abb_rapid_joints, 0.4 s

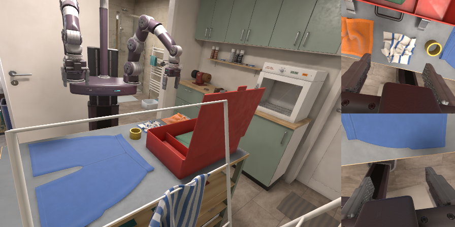R joints -6 -1 6 125 0 52 -11, 329 -159 1194, -3 -1 -100, 30 -95 0, 94. L joints 35 6 12 108 0 54 -17, 337 380 1191, 0 -1 -100, 31 -95 1, 94. Torso joints 826. Base. Camera 1340 -84 1462, -83 41 -38, 39 91 13
T_ROB_R: MoveAbsJ [-6.4,-1.2,6.2,124.7,-0.4,51.8,-10.9], vmax, fine, tool0;
T_ROB_R: g_MoveTo 94.0;
T_ROB_L: MoveAbsJ [34.7,5.9,11.9,108.4,0.4,54.1,-16.6], vmax, fine, tool0;
T_ROB_L: g_MoveTo 94.0;
Set_torso [826.1];
Set_base [0.0,0.0,0.0];

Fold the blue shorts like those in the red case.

T_ROB_R: MoveAbsJ [-5.5,-1.1,6.3,124.7,-0.2,51.7,-11.9], vmax, fine, tool0;
T_ROB_L: MoveAbsJ [34.0,5.6,12.0,108.7,0.2,54.1,-15.7], vmax, fine, tool0;
Set_base [25.3,-56.4,3.8];
